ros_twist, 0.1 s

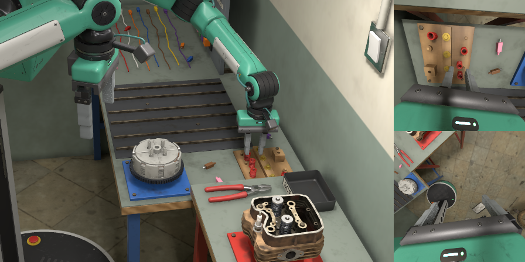R 394 -424 502, 0 0 -100, 0 -100 0, 110. L 643 162 63, 0 0 -100, -96 -29 0, 28. Base. Camera 728 -1354 1138, -14 82 -56, 98 20 5

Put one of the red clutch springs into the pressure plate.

right_twist: {linear: {x: 0.000, y: 0.000, z: 0.000}, angular: {x: 0.00, y: 0.00, z: 0.00}}
right_gripper: {position: 0.110}
left_twist: {linear: {x: -0.002, y: 0.005, z: -0.056}, angular: {x: -0.05, y: -0.01, z: 0.01}}
left_gripper: {position: 0.028}
cmd_vel: {linear: {x: 0.000, y: 0.000}, angular: {z: 0.00}}
